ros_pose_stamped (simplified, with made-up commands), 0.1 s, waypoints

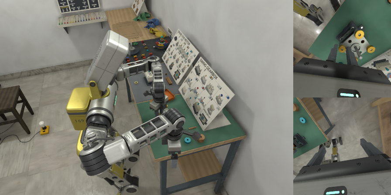R 380 -309 292, 0 0 -100, 0 -100 0, 110. L 341 65 129, 0 0 -100, 69 72 0, 28. Base. Camera 309 -805 1055, -3 74 -67, 100 0 -5
right_pose: {position: {x: 0.3796, y: -0.3085, z: 0.2922}, orientation: {x: 1.000, y: 0.000, z: 0.000, w: 0.000}}
right_gripper: {position: 0.1100}
left_pose: {position: {x: 0.3409, y: 0.0653, z: 0.1287}, orientation: {x: -0.374, y: -0.928, z: -0.002, w: 0.002}}
left_gripper: {position: 0.0276}
base: {forward: 0.0000, left: 0.0000, turn_left: 0.000}

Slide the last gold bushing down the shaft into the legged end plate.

right_pose: {position: {x: 0.3789, y: -0.3095, z: 0.2921}, orientation: {x: 1.000, y: 0.000, z: 0.000, w: 0.000}}
left_pose: {position: {x: 0.3412, y: 0.0751, z: 0.1869}, orientation: {x: -0.368, y: -0.930, z: -0.002, w: 0.001}}
